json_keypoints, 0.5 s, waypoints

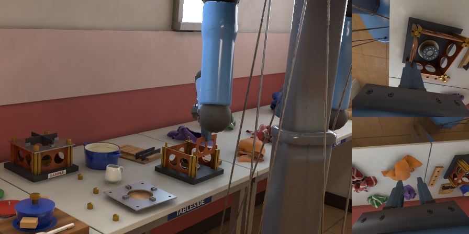R 417 -211 229, 32 28 -91, -67 74 0, 34. L 297 139 160, 10 -14 -98, 82 57 0, 3. Base. Camera -1261 707 613, 94 -27 -23, -26 -96 7
{"right": {"points": [379.0, -244.8, 337.6, 434.8, -231.3, 228.8, 398.9, -191.3, 228.7]}, "left": {"points": [285.3, 156.2, 278.1, 306.8, 145.5, 160.0, 288.1, 132.4, 160.0]}, "base": [0.0, 0.0, 0.000]}

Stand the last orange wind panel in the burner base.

{"right": {"points": [379.2, -245.0, 337.5, 434.8, -231.3, 228.7, 398.9, -191.4, 228.6]}, "left": {"points": [284.8, 156.6, 234.0, 305.2, 145.1, 115.8, 288.8, 133.6, 115.8]}}
